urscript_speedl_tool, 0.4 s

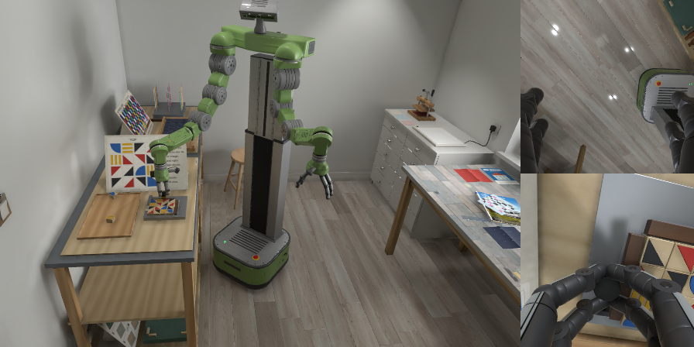R -440 1037 1540, 1 100 1, 34 0 -94, 0, tips 19 -7 146, 18 6 145, -18 8 146, -18 -6 146. L 285 850 1346, 0 100 0, -83 0 55, 126, tips 18 74 147, 18 -74 147, -18 -74 147, -18 74 147. Base. Camera 1094, 3 50 86, 100 -5 0

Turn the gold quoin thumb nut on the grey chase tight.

speedl(in_tool([0.002, -0.002, 0.004, -0.02, 0.00, -0.25]), a=5) # right
rq_move(255) # right
set_thumb([0.000, 0.000, 0.000]) # right
set_index([0.000, 0.000, 0.000]) # right
set_middle([0.000, 0.000, 0.000]) # right
set_ring([0.000, 0.000, 0.000]) # right
speedl(in_tool([0.000, 0.000, 0.000, 0.00, 0.00, 0.00]), a=5) # left
rq_move(0) # left
set_thumb([0.000, 0.000, 0.000]) # left
set_index([0.000, 0.000, 0.000]) # left
set_middle([0.000, 0.000, 0.000]) # left
set_ring([0.000, 0.000, 0.000]) # left
set_base([0.000, 0.000, 0.000])
